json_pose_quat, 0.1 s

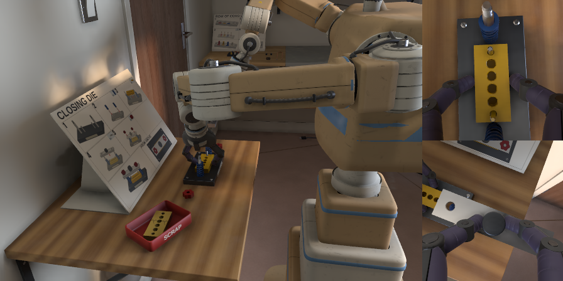R 429 -160 916, 47 18 -87, 35 -94 0, 20, tips 0 -18 145, 0 19 146. L 430 -8 812, 1 -46 -89, -100 0 -1, 40, tips 0 28 145, 0 -29 146. Base. Camera 211 862 1301, 20 -88 -43, -98 -20 -4
{"right": {"position": [0.429, -0.160, 0.916], "rotation": [0.047, -0.950, -0.172, -0.255], "gripper": 0.020, "thumb": [0.000, -0.018, 0.145], "index": [0.000, 0.019, 0.146]}, "left": {"position": [0.430, -0.008, 0.812], "rotation": [0.166, 0.688, -0.686, 0.171], "gripper": 0.040, "thumb": [0.000, 0.028, 0.145], "index": [0.000, -0.029, 0.146]}, "base": [0.000, 0.000, 0.000]}

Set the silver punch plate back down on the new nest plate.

{"right": {"position": [0.429, -0.160, 0.917], "gripper": 0.005, "thumb": [0.000, 0.009, 0.131], "index": [0.000, -0.021, 0.122]}, "left": {"position": [0.430, -0.007, 0.811], "gripper": 0.047, "thumb": [0.000, 0.031, 0.145], "index": [0.000, -0.033, 0.146]}}
